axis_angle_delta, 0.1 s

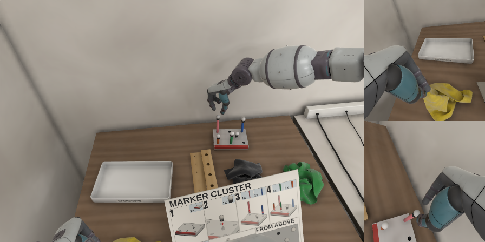R 897 -94 171, -4 -3 -100, 85 53 -4, 14, tips 21 34 153, 23 83 155, 8 55 92. L 389 442 212, 3 -32 -95, -96 -28 6, 0, tips 13 -51 152, 27 -55 152, 6 -65 157. Base. Camera 28 240 931, 73 -14 -66, -24 -97 -6

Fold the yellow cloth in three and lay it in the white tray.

right position: 0.0 0.0 0.0; gripper: 1.5; thumb: 0.0 0.0 0.0; index: 0.1 0.0 0.0; middle: 0.0 0.0 0.0
left position: 0.4 0.1 1.8; rotation: 0.58 -0.22 -0.79 1.0; thumb: 1.1 -2.1 -0.8; index: 0.1 1.0 -0.4; middle: 0.0 1.1 -0.6
base: 0.0 0.0 0.0
